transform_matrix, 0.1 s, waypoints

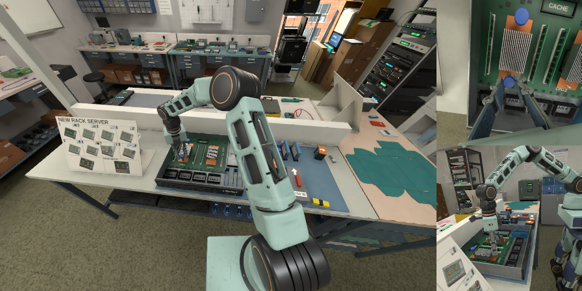R 507 325 83, -1 0 -100, 29 -96 0, 24. Base. Head -1 47. Camera 0 133 697, 68 -1 -73, -2 -100 0
matrix: 0.957 0.291 -0.007 0.507 0.291 -0.957 -0.002 0.325 -0.008 0.000 -1.000 0.083; gripper: 0.024
base: 0.000 0.000 0.000
head: -0.018 0.820

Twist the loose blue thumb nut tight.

matrix: 0.922 -0.388 0.002 0.507 -0.388 -0.922 -0.006 0.324 0.005 0.004 -1.000 0.083; gripper: 0.012
head: -0.014 0.825
